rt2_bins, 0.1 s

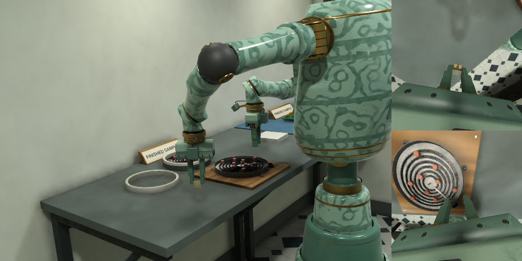R 333 -63 100, -1 0 -100, 12 -99 0, 30. L 344 366 98, 1 0 -100, -94 -35 -1, 21. Base. Camera -312 1421 551, 51 -83 -23, -86 -51 -7

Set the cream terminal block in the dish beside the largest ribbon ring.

0 127 109 128 128 129 128 185 125 109 128 128 128 113 226 128 128 128
